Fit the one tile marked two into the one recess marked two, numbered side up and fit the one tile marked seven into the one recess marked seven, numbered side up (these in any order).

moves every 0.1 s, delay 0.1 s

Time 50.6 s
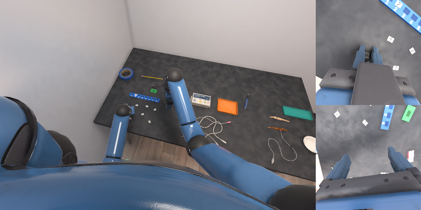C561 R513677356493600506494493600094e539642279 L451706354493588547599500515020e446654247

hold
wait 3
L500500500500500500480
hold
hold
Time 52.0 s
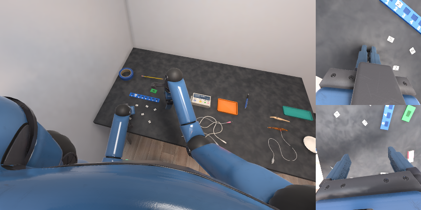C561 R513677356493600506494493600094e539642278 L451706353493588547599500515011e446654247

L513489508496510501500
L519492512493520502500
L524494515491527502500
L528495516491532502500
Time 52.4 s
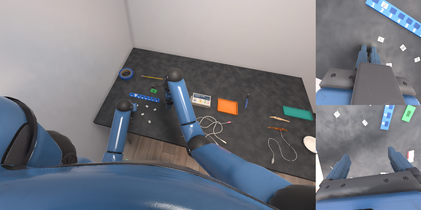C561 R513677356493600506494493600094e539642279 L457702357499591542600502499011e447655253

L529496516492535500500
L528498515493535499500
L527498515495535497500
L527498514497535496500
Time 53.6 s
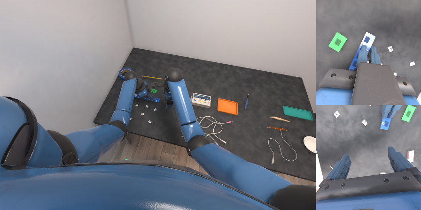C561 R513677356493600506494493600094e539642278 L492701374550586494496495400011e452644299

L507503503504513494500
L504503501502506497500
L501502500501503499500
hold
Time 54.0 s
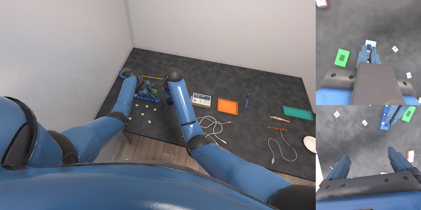C561 R513677355493600506494493600094e539642278 L495702376557581487474503403011e453640306

L500500500
hold
hold
L499501500
L499503500
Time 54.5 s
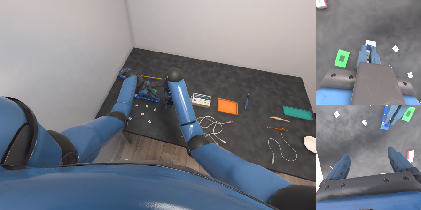C561 R513677356493600506494493600094e539642278 L496703376557581487473503404011e453640306

L499503500
L499503500
hold
L498501501
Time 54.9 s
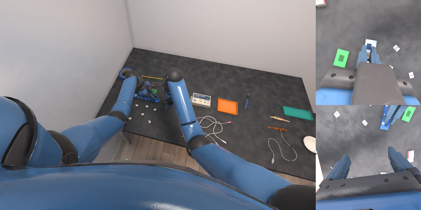C561 R513677356493600506494493600094e539642279 L495704376557581487473503404011e453639307

hold
L497501501
L497501500
L498501498
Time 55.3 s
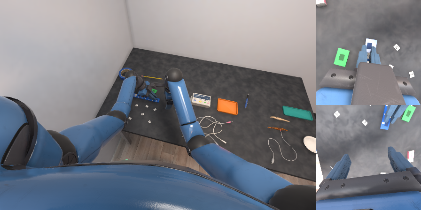C561 R513677356493600506494493600094e539642278 L494704377557581487473503404011e452639307

L499502497500500501500
L499502498499500502500
L499502498498500503500
L499502498498500503500
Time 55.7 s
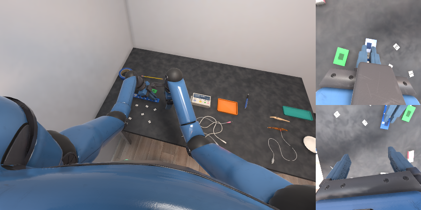C561 R513677356493600506494493600094e539642279 L494704376556582486473503404011e452639307

L499501499499500503500
L499501499499500504500
L499501499
hold
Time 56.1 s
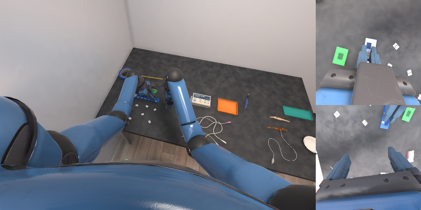C561 R513677356493600506494493600094e539642278 L494704376552584485472500404011e453639307

hold
L499501500500500500510
L499501500500500500506
hold
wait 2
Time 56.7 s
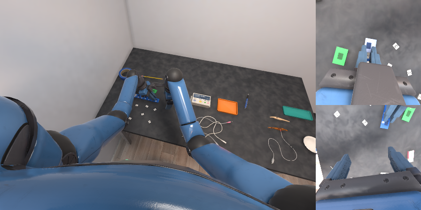C561 R513677356493600506494493600094e539642279 L494704376552584485473500404019e453639307

hold
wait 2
L499497500
L498493500500500501533
L498488500
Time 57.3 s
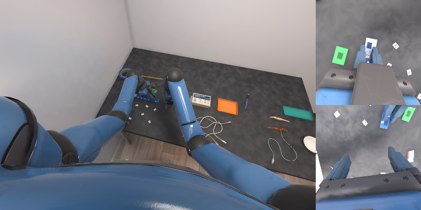C561 R513677356493600506494493600094e539642278 L494704376552584485473500404017e453639307

L498483501500500500500
L495475501
L492470502
L491472502
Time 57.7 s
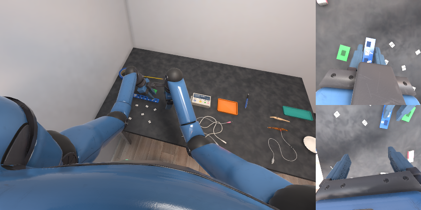C561 R513677356493600506494493600094e539642278 L492698376551585485473500404029e453640306

L491476503
L492482502
L494488501
L497494501
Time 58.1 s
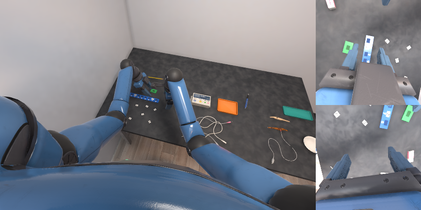C561 R513677356493600506494493600094e539642278 L488685377551585485473500404050e451639307

hold
hold
hold
hold
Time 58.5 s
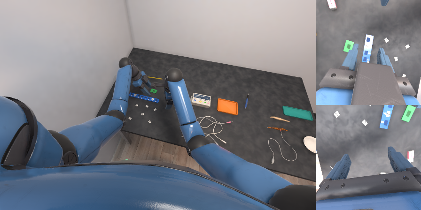C561 R513677356493600506494493600094e539642278 L487684378551585485473500404050e451639307

hold
hold
hold
hold
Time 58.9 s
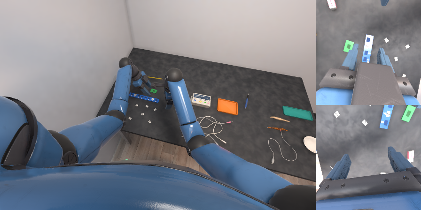C561 R513677356493600506494493600094e539642278 L487684378551585485473500404050e451639307

hold
hold
hold
hold
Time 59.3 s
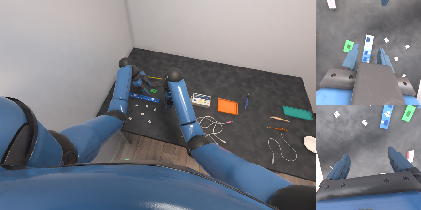C561 R513677356493600506494493600094e539642278 L487684378551585485473500404050e451639307

done
